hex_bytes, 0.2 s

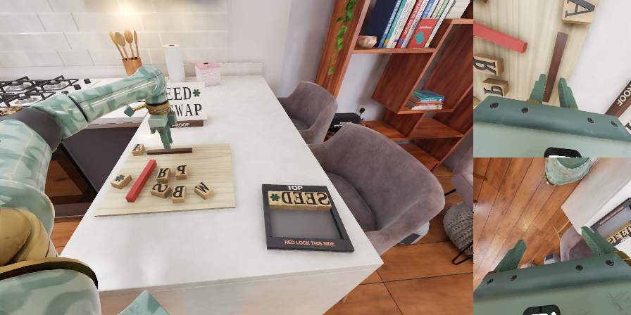R 336 179 2, 0 100 0, -83 0 56, 110. L -243 382 548, 0 100 -1, -8 1 100, 26. Base. Head 34 39. Camera 433, 0 63 77, 100 0 0

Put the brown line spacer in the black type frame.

8008008008008008000008008068A6800800800C41800800800800800
